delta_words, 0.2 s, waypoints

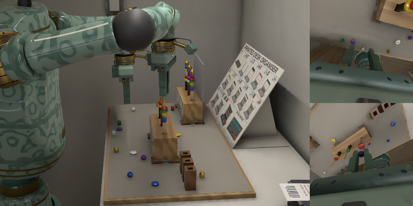R 24 379 1157, 1 100 0, -27 1 -96, 15. L -100 464 1343, 1 100 0, 8 0 -100, 36. Camera 1412, 0 34 94, 100 1 0

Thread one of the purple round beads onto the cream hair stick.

R left 2 down 13 away 1 close 15 L right 0
